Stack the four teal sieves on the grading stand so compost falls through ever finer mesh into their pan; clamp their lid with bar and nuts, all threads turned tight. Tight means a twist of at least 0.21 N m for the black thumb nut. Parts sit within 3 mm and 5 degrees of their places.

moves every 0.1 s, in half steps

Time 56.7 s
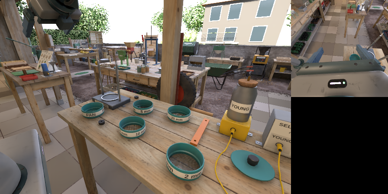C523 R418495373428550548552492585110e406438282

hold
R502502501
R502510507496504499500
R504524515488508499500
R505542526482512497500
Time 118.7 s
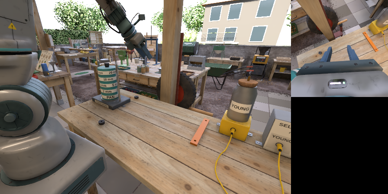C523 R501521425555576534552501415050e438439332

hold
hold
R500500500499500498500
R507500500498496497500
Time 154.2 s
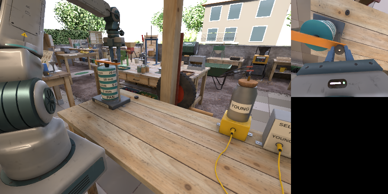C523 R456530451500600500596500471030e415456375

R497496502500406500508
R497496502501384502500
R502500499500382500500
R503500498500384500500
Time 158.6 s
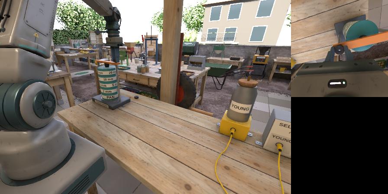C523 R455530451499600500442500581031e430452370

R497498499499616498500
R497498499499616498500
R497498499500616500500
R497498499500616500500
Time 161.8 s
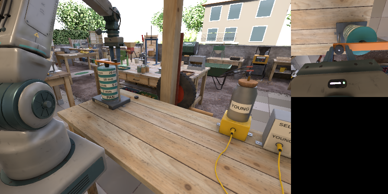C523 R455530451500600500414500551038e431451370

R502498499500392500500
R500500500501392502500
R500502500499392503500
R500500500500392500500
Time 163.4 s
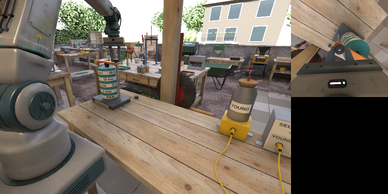C523 R455530451499600500401500513030e434451369

R497498499499606498500
R497498499499606498500
R497498499499606498500
R497498499499606498500
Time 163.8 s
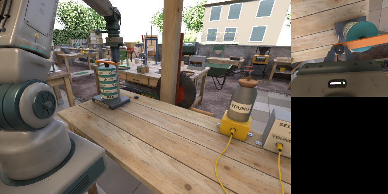C523 R455530451499600500437499578030e431451370

R497498499499606498500
R497498499497606499500
R497498499497606499500
R497498499497606499500e473506510
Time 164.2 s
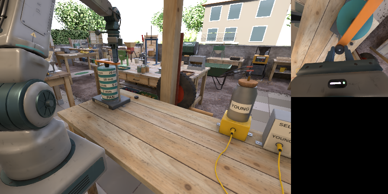C523 R456530451499600500499500600030e427452371

R497498499499608498500
R498498501499610498500
R502498499500610500500
R502498496500602500500
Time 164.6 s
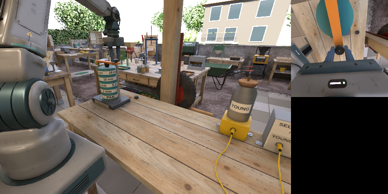C523 R455530452500600500568500573031e422453372

R499498498500566500500
hold
hold
hold
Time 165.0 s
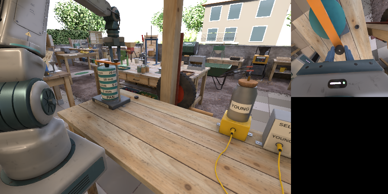C523 R455530452500600501586500550030e420454373

R498500497498546501500
R498500497500584500500
R497500499500568500500
R497500499
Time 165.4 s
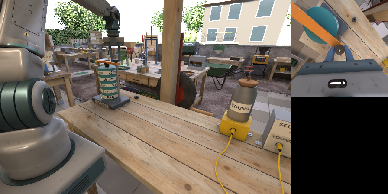C523 R456530452500600501599500512031e418454373

hold
hold
R498500497498542501500
R496500498498576501500
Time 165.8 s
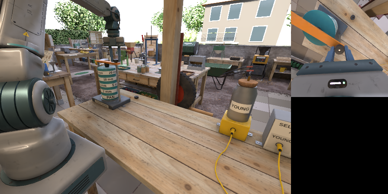C523 R456530451500600501600500501031e417455374

R497500499500560500500
R496500501500524500500
R497500499
hold
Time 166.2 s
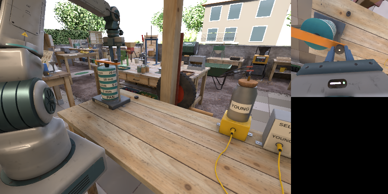C523 R456530451500600501597500475031e415455374

R496500501500502500515
hold
hold
hold
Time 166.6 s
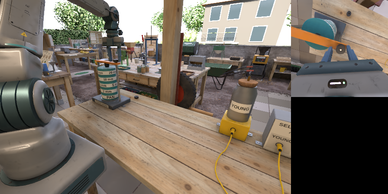C523 R455530451500600501597500475046e415455374

R503498501
R502484499
R506470501
R522454512506496501500
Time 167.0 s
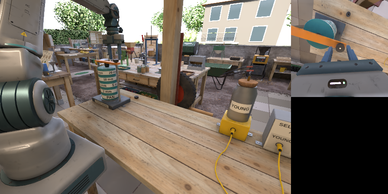C523 R455527452500600501597500475046e415455374

R544450524510494501500
R568472539516492502500
R584504548520490501500
R585538549524488501500
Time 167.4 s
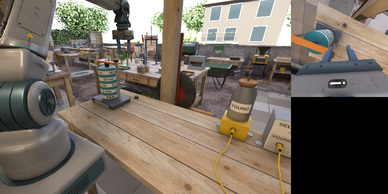C523 R470522460499599513598503481046e423457378

R575560544526488500500
R549582530526488500500
R526600521525488498500e513508508
R510606512525488498500e509506506
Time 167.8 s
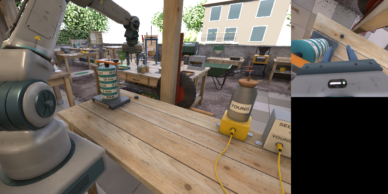C523 R480540466498595530599505491046e430460381

R507606510524490496500e517506508
R507606507524490496500e530508509
R507608507522490497500
R507608507522490497500
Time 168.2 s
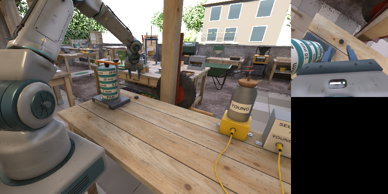C523 R481559468497590543600504498046e435462384

R507604507524490496500
R507600507524492496500
R506594506521492496500
R503572505515494497500
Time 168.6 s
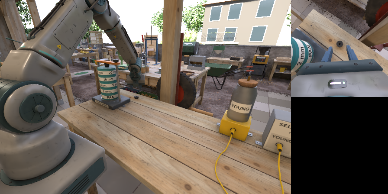C523 R482583469496582557600501505046e452468386

R502546503511496498500
R501520504
hold
hold
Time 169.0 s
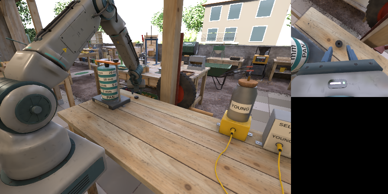C523 R482587470496580560600500507046e458472386

hold
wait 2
R498512508500498500500
R497526517
R495542525500498500500
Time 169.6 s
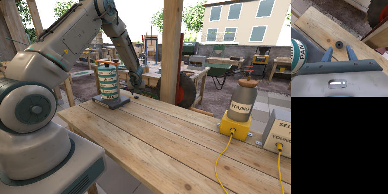C523 R482590472495580560600500508046e459474388

R495546529
R496540527
R497530521
R499516513
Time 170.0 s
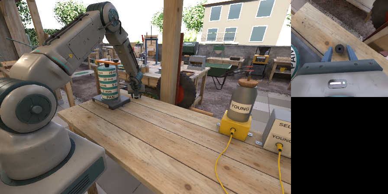C523 R481598477495580560600500508046e460482393

hold
hold
R500498500500500500460
R500500500500500500460
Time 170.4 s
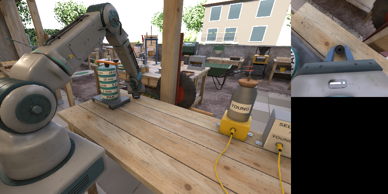C523 R481598478495580560600500508031e460483394

R500500500500500500469
hold
hold
hold
R500486500
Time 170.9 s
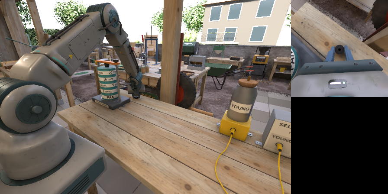C523 R481598478495580560600500508030e460483394

R500466500
R500436500
R499412498500498500500
R496396498e451442472
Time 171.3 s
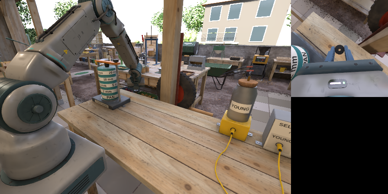C523 R481584478495580560600500509030e456475390

R492392498500496500500e445444471
R486392500
R484392501500498500500
R483392499500498500500
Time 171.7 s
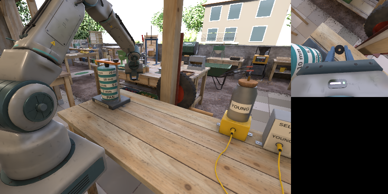C523 R478561478494580560599500510030e445464383

R483392499
R483394499500496500500
R478396500
R466400499500496500500
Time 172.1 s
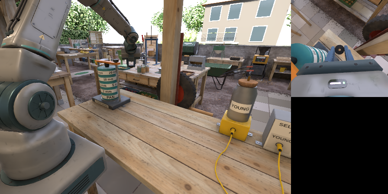C523 R475541478493579560599500512030e438456375

R451404499
R435416500499496498500
R421430499
R406450499498496501500
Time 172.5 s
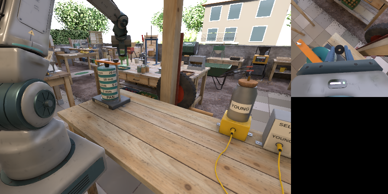C523 R462524477492580560599499515030e430450367

R398464498
R394480498500498500500
R391488498500498500500
R391492498500496500500
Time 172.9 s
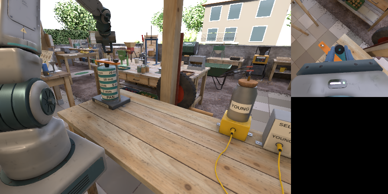C523 R437518477490580559599500517030e422447361

R396494499
R413502507500498500500
R433510515500498500500
R462518522
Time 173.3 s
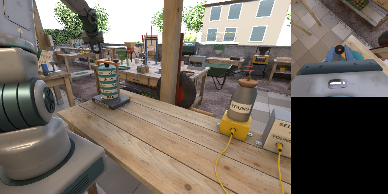C523 R421519478489580559598500518030e415447360

R482518524501498502500
R495512515
hold
hold
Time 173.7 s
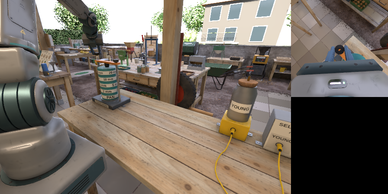C523 R419521481488580559598500519030e414449364

hold
R503506501
R504514499
R503520498
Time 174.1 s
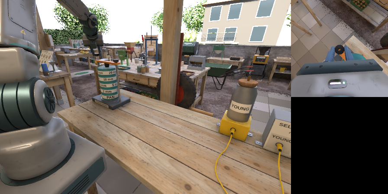C523 R419523481488580559598500519030e414449364

R503518498
R502516499
R500512500
R500508500
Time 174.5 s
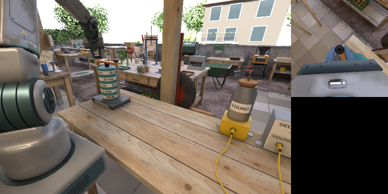C523 R420526481488580559598500519030e415449365

hold
R500500500
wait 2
R500506500
R500510500500500500510
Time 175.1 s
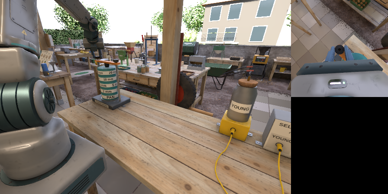C523 R420527481488580559598500519032e415449365

R500510500
hold
hold
R502498499497500499500
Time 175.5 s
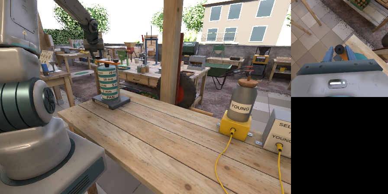C523 R420528481488580559598500519040e415450366

R502500499488496496500
R499500498477492494500
R499502498468488492500
R501502497463486491500
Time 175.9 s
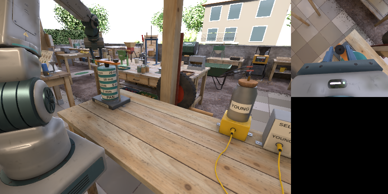C523 R419528481489589544597500525040e413453370

R502504496462486489500
R502504496463486488500
R499504496463486488500
R502502496463486488500
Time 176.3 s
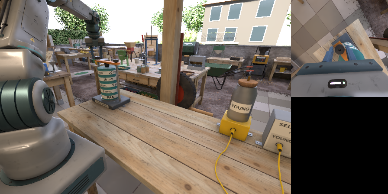C523 R420529480494598517594500535040e411462382

R501504497465488487500
R501504497471482488500
R499502496485450491500
R501500497495414496500
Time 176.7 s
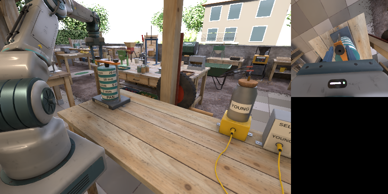C523 R420529480500600500581500559040e412472392

R501498497500396500500
R500500500498392501500
R501500502498392501500
R500500500500390500500
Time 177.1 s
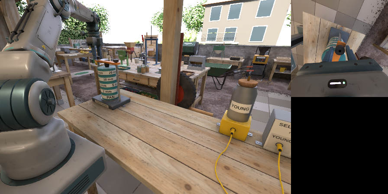C523 R420529480500600500516500599040e416472392

R502498499501390502500
R501500497501392502500
R502500499500392500500
R500500500500392500500
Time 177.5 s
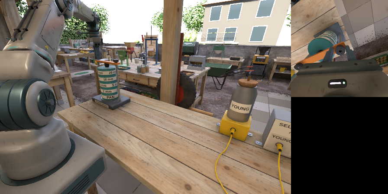C523 R420529480500600500441500581040e419470392

R500500500500392500500
R501500502498392501500
R500500500498392501500
R502500499500392500500e510502501
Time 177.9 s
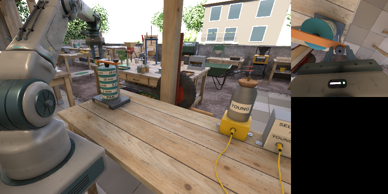C523 R420529480500600500401500516040e423471392

R501500497500390500500
R502500499500390500500
R501500502500392500500
R500500500500392500500
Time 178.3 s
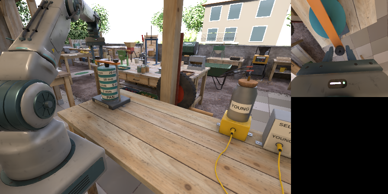C523 R420529480500600500419500441040e426471392

R499500498498392501500
R502500499498392501500
R503500501501392502500
R500498500501392502500
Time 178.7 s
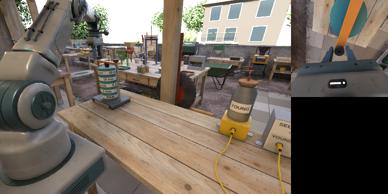C523 R420529480500600500484500401040e429471393

R499498498500392500500
R500502500500392500500
R501502502500390500500
R502500499501390502500
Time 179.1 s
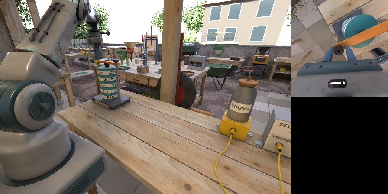C523 R420529480501600500559500419040e433472393

R500498500501392502500
R502500499500400500500
R500500500500434500500
hold
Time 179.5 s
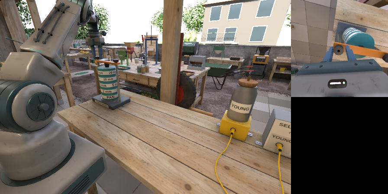C523 R420529480500600500594500465040e436473393

hold
hold
R500500500500546500460
R500500500500592500500
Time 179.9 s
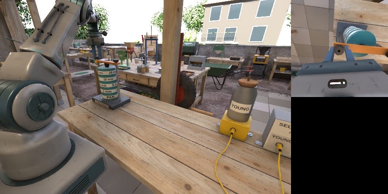C523 R419529480500600500584500446031e435473393

R502500499499614498500
R503498498499616498500
R503498498499616498500
R503498498499616498500
